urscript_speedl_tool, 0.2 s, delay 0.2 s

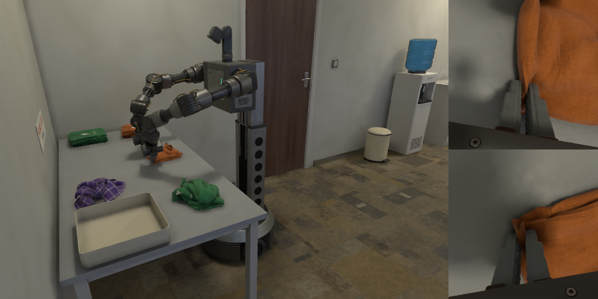R -484 654 1678, 11 99 6, 88 -12 47, 8. L -418 652 1571, -12 87 48, 89 -12 45, 7. Base. Camera 1454, -1 36 93, 100 2 0

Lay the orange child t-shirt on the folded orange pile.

speedl(in_tool([0.002, 0.020, -0.039, 0.05, 0.01, -0.04]), a=5) # right
rq_move(241) # right
speedl(in_tool([0.015, 0.000, -0.032, 0.03, -0.05, 0.01]), a=5) # left
rq_move(243) # left
set_base([0.000, 0.000, 0.00])
